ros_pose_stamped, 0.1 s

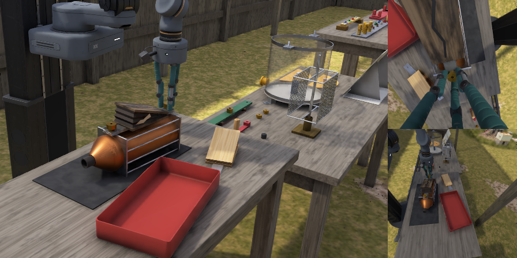R 443 -65 141, 0 0 -100, -97 -24 0, 25. Base. Camera 994 -1246 638, -33 85 -40, 92 39 6
pose: {position: {x: 0.4434, y: -0.0648, z: 0.1413}, orientation: {x: -0.788, y: 0.616, z: 0.000, w: 0.000}}
gripper: {position: 0.0253}
base: {forward: 0.0000, left: 0.0000, turn_left: 0.000}

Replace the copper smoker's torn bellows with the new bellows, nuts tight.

pose: {position: {x: 0.4434, y: -0.0648, z: 0.1423}, orientation: {x: -0.839, y: 0.545, z: 0.000, w: 0.000}}
gripper: {position: 0.0171}
base: {forward: 0.0000, left: 0.0001, turn_left: 0.000}
